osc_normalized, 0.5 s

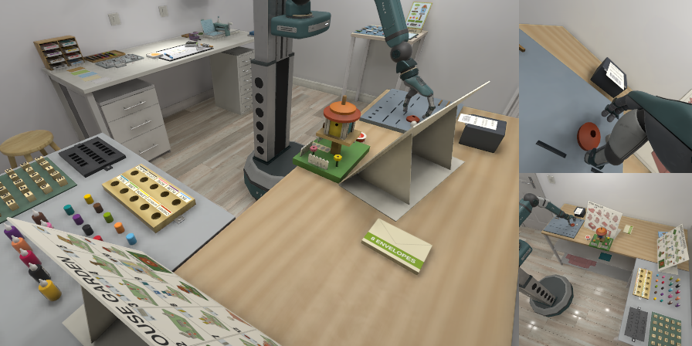R 715 -135 857, 2 -4 -100, 98 -18 3, 65, tips 15 7 124, 24 87 125, 6 87 125. Base. Camera 877 -1315 1357, -50 60 -62, 78 63 -2

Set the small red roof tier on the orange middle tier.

[0.002, 0.015, -0.020, 0.003, 0.000, 0.005, -0.35, 0.000, 0.000, 0.000, 0.000, 0.000, 0.000, 0.000, 0.000, 0.000, 0.000, 0.000, 0.000]
